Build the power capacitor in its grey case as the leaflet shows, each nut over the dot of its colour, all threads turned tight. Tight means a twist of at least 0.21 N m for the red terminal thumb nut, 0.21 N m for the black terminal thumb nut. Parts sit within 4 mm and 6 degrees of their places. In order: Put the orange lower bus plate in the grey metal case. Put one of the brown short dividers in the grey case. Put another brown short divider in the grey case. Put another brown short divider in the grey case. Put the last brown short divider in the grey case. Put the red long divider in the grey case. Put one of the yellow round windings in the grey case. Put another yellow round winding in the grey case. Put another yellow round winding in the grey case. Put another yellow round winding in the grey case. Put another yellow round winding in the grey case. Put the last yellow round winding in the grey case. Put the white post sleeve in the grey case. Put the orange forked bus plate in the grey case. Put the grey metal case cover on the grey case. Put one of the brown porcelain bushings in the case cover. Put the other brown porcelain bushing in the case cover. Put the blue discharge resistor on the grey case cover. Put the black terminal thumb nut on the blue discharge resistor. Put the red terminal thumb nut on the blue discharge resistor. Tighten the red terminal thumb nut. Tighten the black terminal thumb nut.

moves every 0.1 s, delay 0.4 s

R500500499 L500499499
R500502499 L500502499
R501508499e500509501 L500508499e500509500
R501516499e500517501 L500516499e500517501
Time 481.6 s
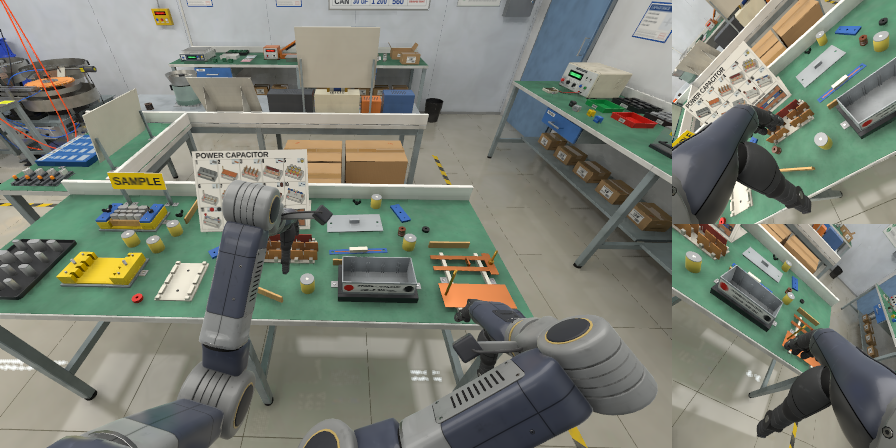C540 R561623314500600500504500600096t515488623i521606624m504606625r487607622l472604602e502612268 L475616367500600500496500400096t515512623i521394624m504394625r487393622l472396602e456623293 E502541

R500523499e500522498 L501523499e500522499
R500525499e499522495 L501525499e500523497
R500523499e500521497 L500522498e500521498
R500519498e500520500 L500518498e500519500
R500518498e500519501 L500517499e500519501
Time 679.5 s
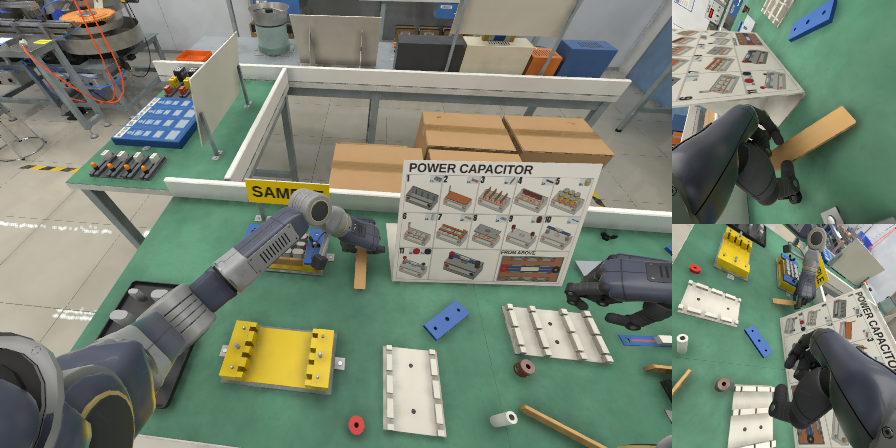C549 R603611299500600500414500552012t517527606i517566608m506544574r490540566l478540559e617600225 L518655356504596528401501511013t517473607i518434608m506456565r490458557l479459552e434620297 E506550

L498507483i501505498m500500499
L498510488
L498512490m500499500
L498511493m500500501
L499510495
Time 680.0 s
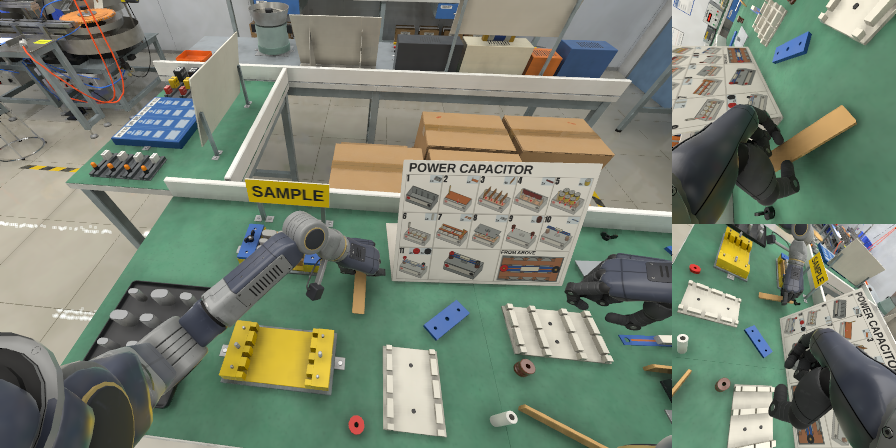C549 R603611299500600500414500552012t517527606i517566608m506544574r490540566l478540559e617600225 L516657342504596528401501511013t517473607i518434608m506456565r490458557l479459552e432626286 E506550

L499509497
L499507499
hold
L499503499
Lt500495499i501507498m500500499r500499499
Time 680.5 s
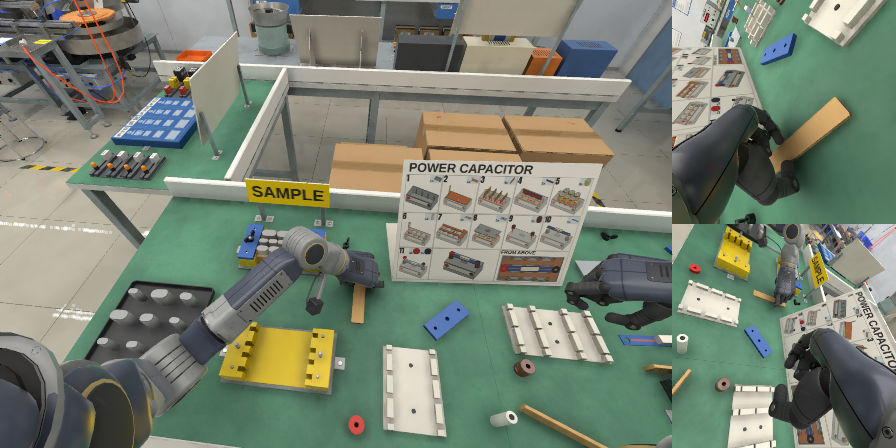C549 R603611299500600500414500552012t517527606i517566608m506544574r490540566l478540559e617600225 L516663339504596528401500511013t517473607i518434608m506456565r490458557l479459552e433629281 E506550

Lt500494498l500500499
Lt500495499i501506498
L499502499t500498499i500502499r500501500l500500499
L499501499t500501500i500499500m500500501l500500501
L499498499498500500500t500502500i500498500
L499495497497500500500t500504500i500496500
L499495494492500501500t499505500i499495500r500500501
L498497491487500502500t499505500i499495500m500501504r500502503l500500502
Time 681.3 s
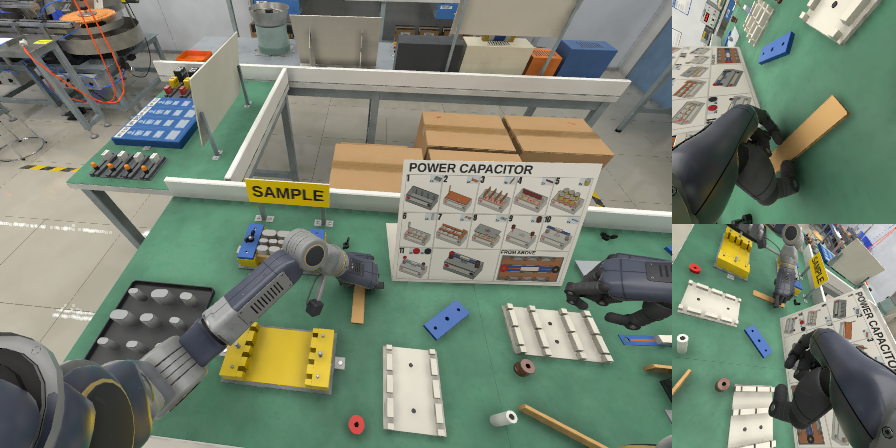C549 R603611299500600500414500552012t517527606i517566608m506544574r490540566l478540559e617600225 L516663339504596528401500511013t517473606i518434607m506456564r490458557l478459551e433629281 E506550

L498499490485500502500m500500506r500501506l501502503
L499501490486500501500m500501507l500501503
L499503492490500501500m500500505r500500504
L499505495494501501500m500500503l500500502
L499506498m500500502r500500502e499498503
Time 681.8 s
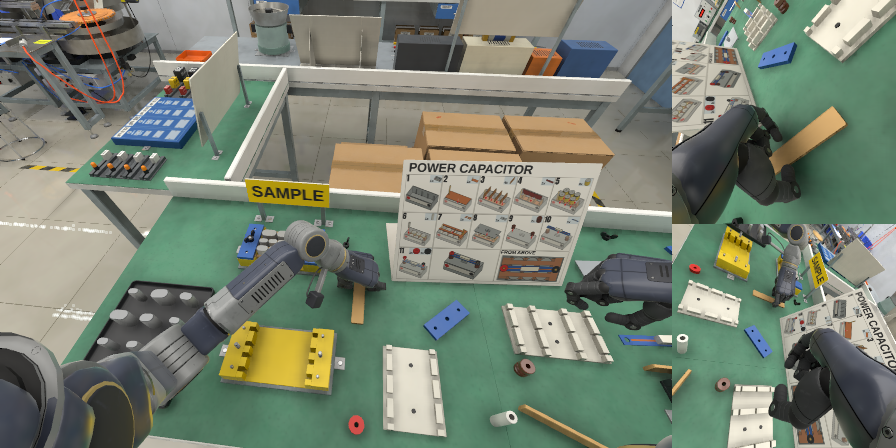C549 R603611299500600500414500552012t517527606i517566608m506544574r490540566l478540559e617600225 L516662335501599510401500511022t516479606i517427607m506456568r490460560l478459554e433626286 E506550

L499506499r500500502e498499500
L498505499l500500502e499500499
Li499499501
hold
Lt501501501l501500501
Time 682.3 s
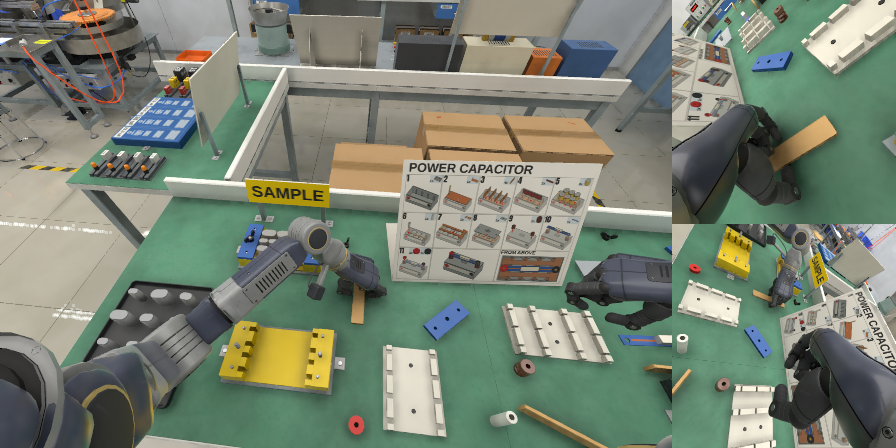C549 R603611299500600500414500552012t517527606i517566608m506544574r490540566l478540559e616600225 L516664333500600500401500512022t516479606i517427607m506457574r490460565l478460557e433625289 E506550

Lt501496501i500503502l501501501
hold
Li500504501
Lt501497500i500504501
Lt501497500i501504501
Li501504501
Lt500497501i500504501
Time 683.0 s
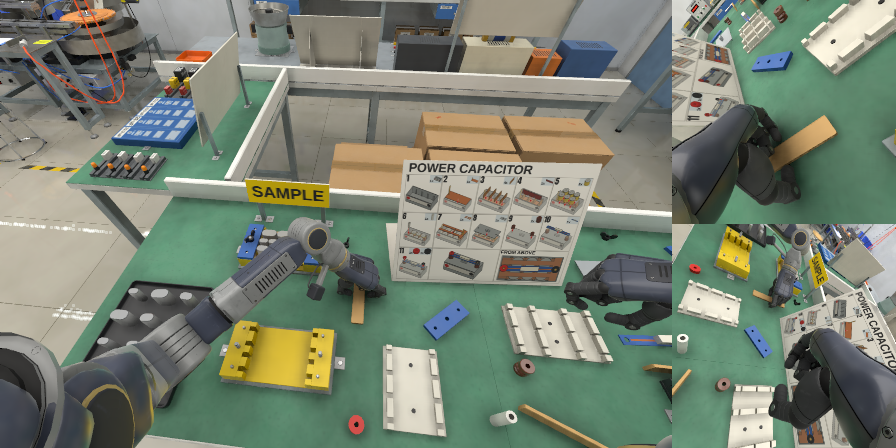C549 R603611299500600500414500552012t517527606i517566608m506544574r490540566l478540559e617600225 L516664333501600500401501512020t516478606i517429607m506457574r490460566l479461559e433625289 E506550

Lt501497501i500504501
Lt500501500i499500500
Lt500498499i500502499m500500498r500500498l500500499
Lt501496499i501504499m500500497r500500497l501500497
Lm500500497
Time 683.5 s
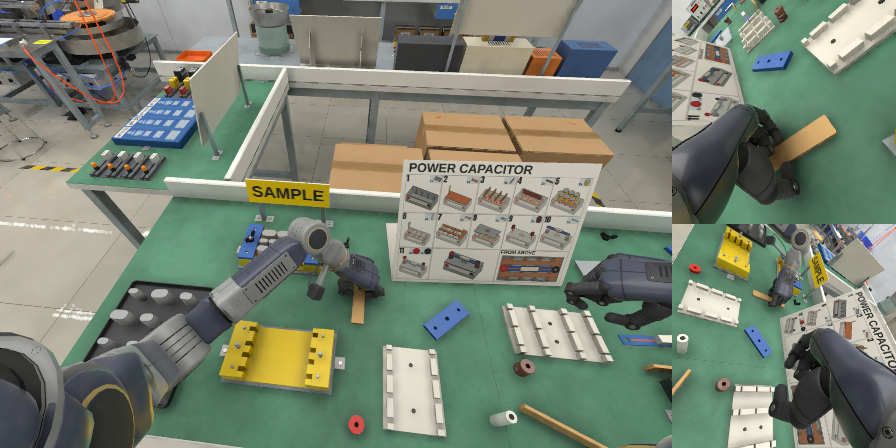C549 R603611299500600500414500552012t517527606i517566608m506544574r490540566l478540559e617600226 L516664333500600500401500512014t517474606i518435607m506457574r490460566l479461559e433625289 E506550

Lt501496500m500500497r500500497
Li500505499m500500497r500500497l501500498
hold
Lt500496499m500500497r500500497l500500498
L499504499
Li501506499m500500497r500499497l500500498
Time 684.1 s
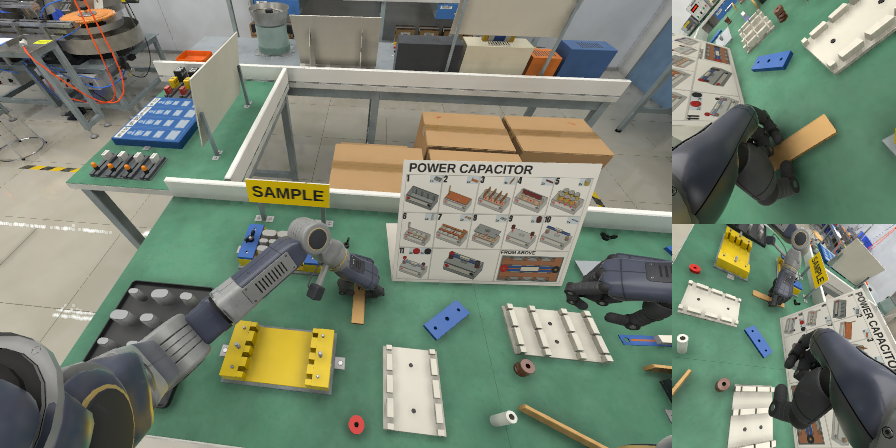C549 R603611299500600500414500552012t517527606i517566608m506544574r490540566l478540559e617600225 L516664333500600500401500512013t517473606i518434607m506457570r490460562l479461557e433625289 E506550

hold
Lm500500497r500499498l500499498
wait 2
L499501499m500499499r499499499l500499499
L499498499
L499495499
L499492499m500499499r500498499l500499499
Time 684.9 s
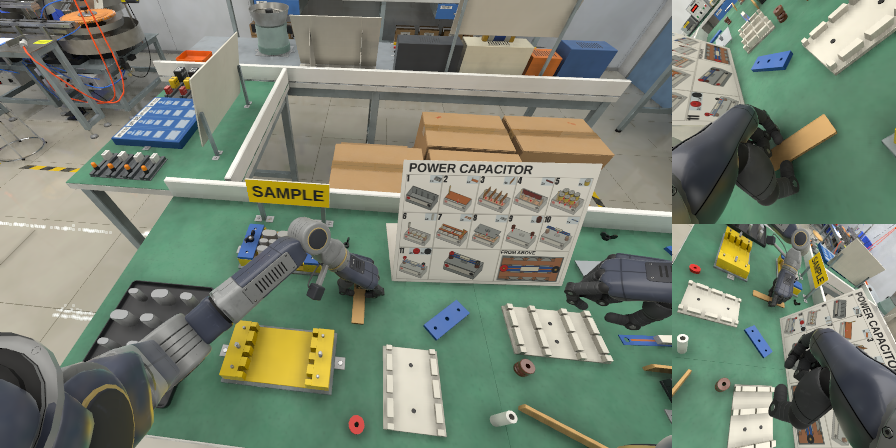C549 R603611299500600500414500552012t517527606i517566608m506544574r490540566l478540559e617600225 L516664333500600500401500512012t517473606i518434607m507457564r490459557l479460552e433625289 E506550

L499491499
L499492499
L499493499
L499493500
L499495500
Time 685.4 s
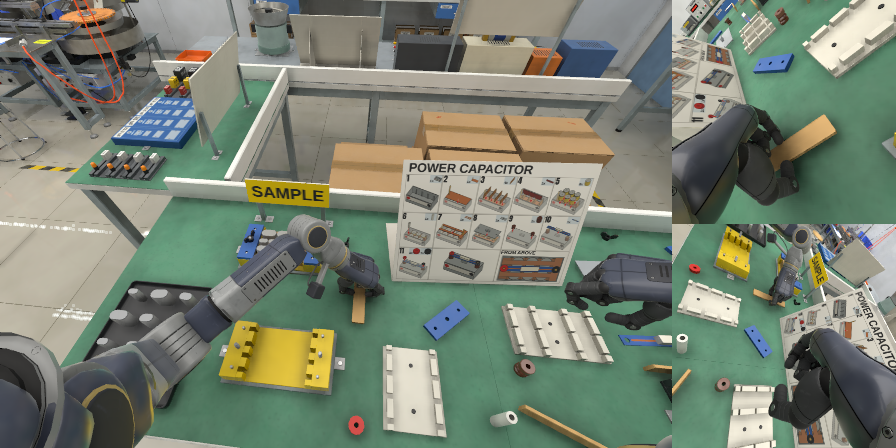C549 R603611299500600500414500552012t517527606i517566608m506544574r490540566l478540559e617600225 L516662332500600500401500512013t517473606i518434608m506455562r490457556l478458551e433625289 E506550

hold
hold
hold
Rt500497504i500504506m500500504
Rt501487514i498516515m499504522
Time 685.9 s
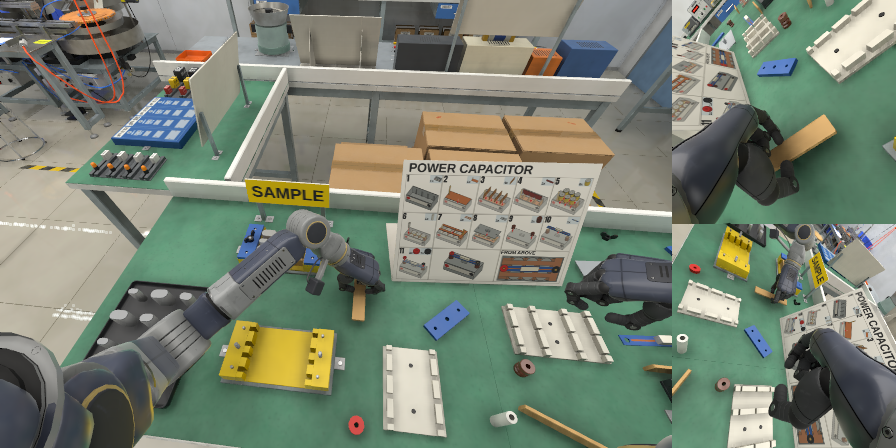C549 R603611299500600500414500552012t517527606i517566608m506544574r490540566l478540559e617600225 L515659333500600500401500512013t517473606i518434608m506455562r490457556l478458551e433624290 E506550

Rt502475518i502530517m498527544
Rt499471513i505532510m499552545
Rt499473503i507519502m500556528
Rt497484499i506510498m502539508
Rt498491498i503504499m502518500
hold
Rt499499500
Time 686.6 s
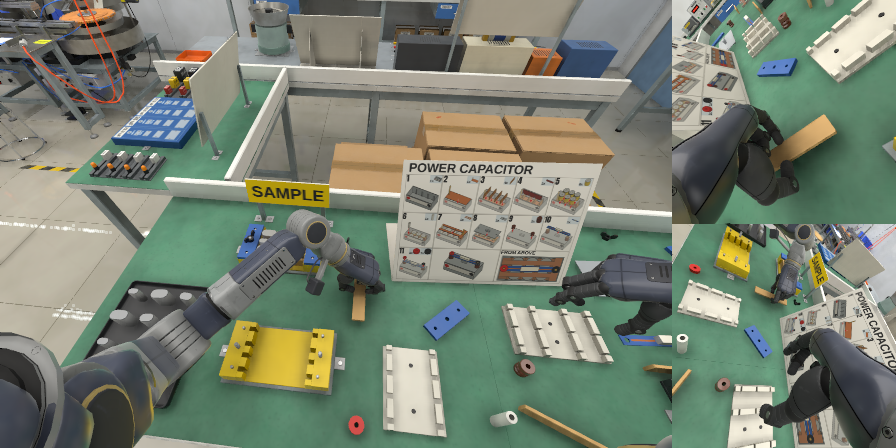C549 R603611299500600500414500552074t518500625i520600626m504578623r490540566l478540559e616600225 L515659333500600500401500512013t517473606i518434608m506455562r490457556l478458551e433624290 E506550

hold
hold
R483499497501493495500t500509502i500497501m500497500
R467498495502486491500t500516501i500489501m500488500
R460498494503483489500t500515501i500489501m500488500e505494506
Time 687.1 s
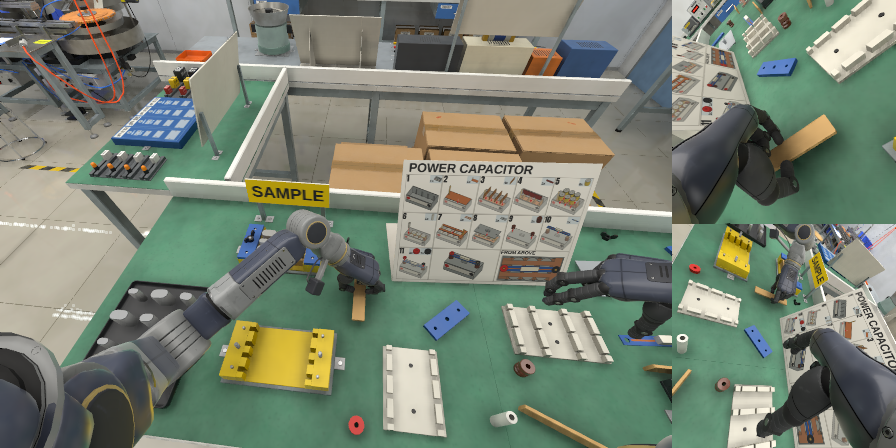C549 R603611299500600500414500552096t515488623i524606624m507606625r490540566l478540559e616600225 L515659333500600500401500512013t517473606i518434608m506455562r490457556l478458551e433624290 E506550

R459498493503482489500t500511500i500488500m500488500e510483504
R459498493503482489500t500511500i500489500m500488500e512482509
R459498493503482490500t500513500i500489500m500488500e511485518 L500498498
R459498493502483490500t500513500i500489500m500488500e514477523 L500491499
R459498493502483489500t500511500i500489500m500488500e515472530 L499484499
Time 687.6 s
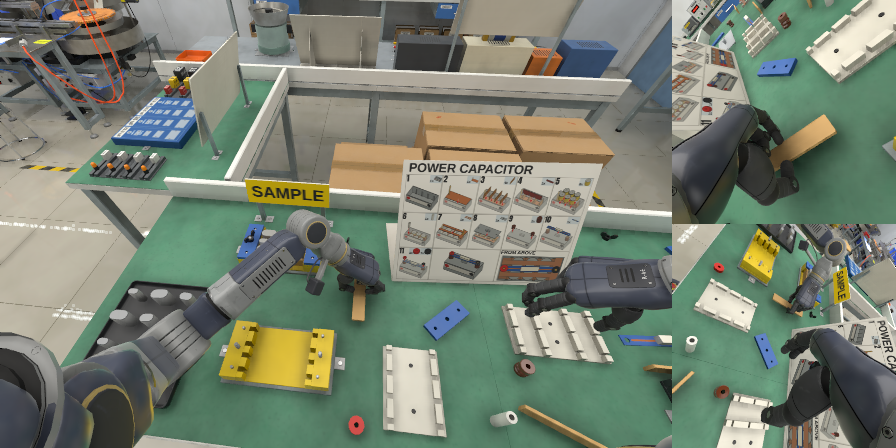C549 R588611297515599506405513530075t515504624i524594626m507594625r490540566l478540559e619596227 L515659333500600500401500512013t517473606i518434608m506455562r490457556l478458551e433624290 E506550

R459499492503482489500t500509500i500488500m500488500e510475541 L500482498
R460499492503482489500t500508500i500488500m500489500e505478552 L502482497500499500500
R460498493503482490500t500503499i500497499m500498499e499477561 L504483495497496504500
R460498493503482490500t500501500i500497500m500497500 L506484493494493509500
R460499493503483489500t500503499i500497499m500498499 L508486492492491512500
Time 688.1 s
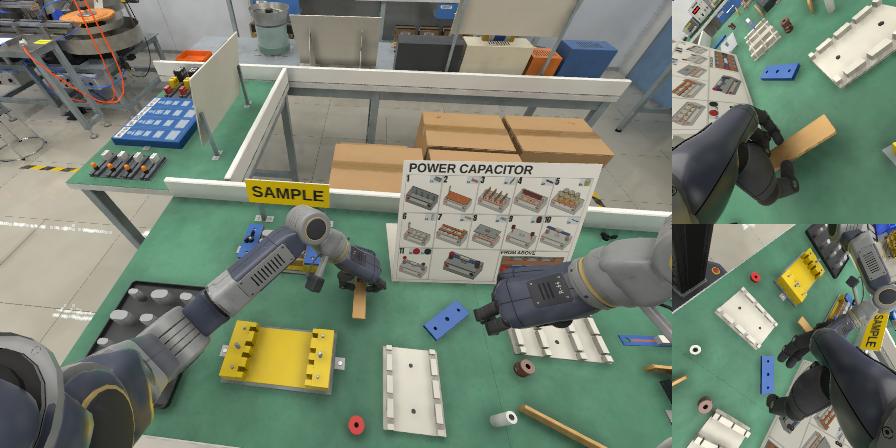C549 R566610294532593518406533498039t515521625i524576626m507575625r490540566l478540559e626584242 L516654332500600500401500512013t517473606i518434608m506455562r490457556l478458551e433623292 E506550

R460499493502483489500t501510498i499492499m500493499r500500498l501500498 L510487490491489513500
R460499492502482489500t500501500i500499500m500499500r499500500l500499500 L511488489491488514500
R460499492503481489500t501507499i500497500m500497500r500500499l500500499 L511489488491489515500
R461501493503480488500t499496501i501502501m500501501r500500501l500500502 L511490488491489515500t499496499i501508497
R464504496503480488500t500497501e434480544 L512490488491489514500
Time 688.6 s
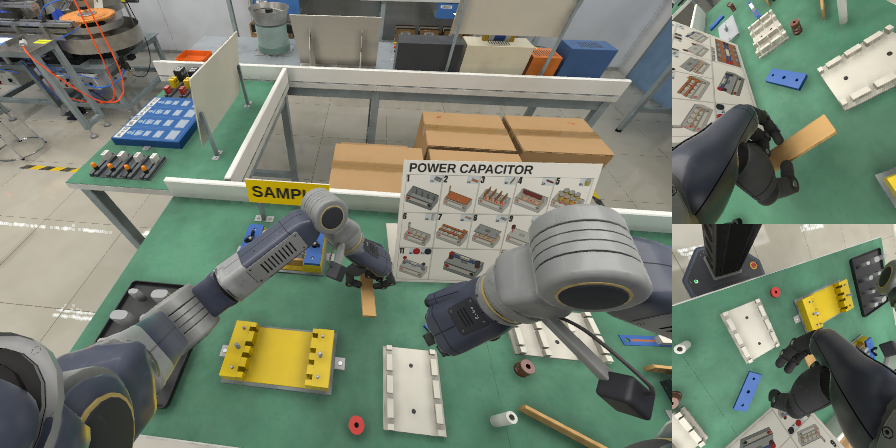C549 R545609292542583536420553470025t515528624i523567625m507568624r490540566l479540559e617569282 L519646328484598487401484499013t517473606i518434608m506455562r490457556l478458551e438617302 E506550

R474508501502484491500e454490525 L512490488491488514500
R486512505501490495500i500501500m500501500e479500510 L511490488490488514500
R496514508501495498500e498506502 L512491488490489514500
R503514510e510507497 L512492489492490513500
R506513510 L507494493496494508500
